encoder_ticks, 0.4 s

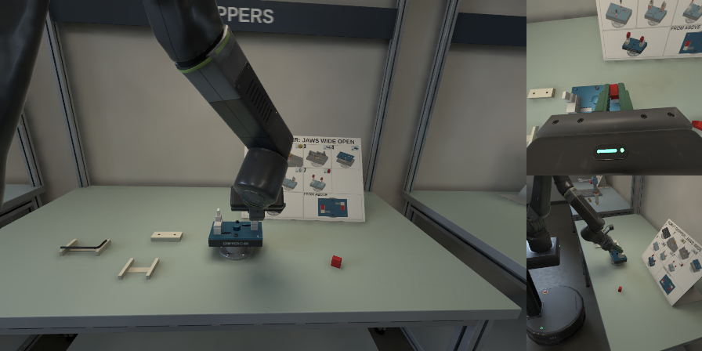R joints 39 39 94 80 33 70, 547 -259 123, 77 6 -64, 8 -100 0, 14. Torso joints 497. Base. Camera -1 -278 396, 95 0 -32, 1 -100 4
2495,2488,3118,2963,2421,2845,14,497,0,0,2048

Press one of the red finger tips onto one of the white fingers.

2494,2490,3118,2964,2420,2845,26,497,0,0,2048
